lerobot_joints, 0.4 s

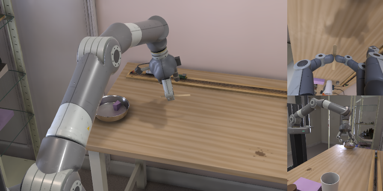R joints -45 58 -9 53 -25 76 -42, 662 455 120, 19 -9 -98, 46 89 0, 2, tips 0 -16 158, 30 108 170, 0 10 161, -30 104 172. Torso joints 698. Camera -107 -823 1131, 38 74 -56, 88 -48 -4
{"j1.pos": -45.4, "j2.pos": 58.3, "j3.pos": -9.5, "j4.pos": 53.0, "j5.pos": -24.8, "j6.pos": 75.8, "j7.pos": -41.7, "grip.pos": 2, "thumb_x.pos": 0.0, "thumb_y.pos": -15.8, "thumb_z.pos": 158.2, "index_x.pos": 30.3, "index_y.pos": 107.6, "index_z.pos": 170.4, "middle_x.pos": 0.0, "middle_y.pos": 10.0, "middle_z.pos": 160.8, "ring_x.pos": -30.3, "ring_y.pos": 104.4, "ring_z.pos": 171.6, "t1.pos": 698.5}

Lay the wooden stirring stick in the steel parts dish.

{"j1.pos": -53.6, "j2.pos": 60.6, "j3.pos": -12.6, "j4.pos": 49.4, "j5.pos": -25.2, "j6.pos": 83.2, "j7.pos": -25.4, "grip.pos": 0, "thumb_x.pos": 0.0, "thumb_y.pos": -12.1, "thumb_z.pos": 156.2, "index_x.pos": 30.3, "index_y.pos": 113.4, "index_z.pos": 166.0, "middle_x.pos": 0.0, "middle_y.pos": 4.3, "middle_z.pos": 157.4, "ring_x.pos": -30.3, "ring_y.pos": 104.3, "ring_z.pos": 171.7, "t1.pos": 698.5}
